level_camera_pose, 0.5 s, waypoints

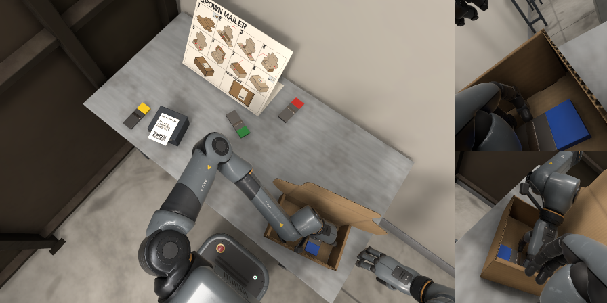R 444 882 -88, 0 100 -1, -72 0 69, 52, tips 17 13 123, 27 80 124, 6 81 125, -16 81 121. L 336 1023 16, -4 100 3, -96 -5 28, 29, tips 17 -14 110, 27 -75 109, 6 -45 63, -13 -42 57. Base. Camera 1827, 1 95 31, 100 -1 0
R611721228500600499428500569052t500500500i500500500m500500500r500500500 L584756254496600503404495528029t500500500i500500500m500500500r500500500 B500500500

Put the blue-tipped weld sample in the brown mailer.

R611721228500600500428500569051 L584756254496600503404495528054t500515514i502478518m500501510r500502509
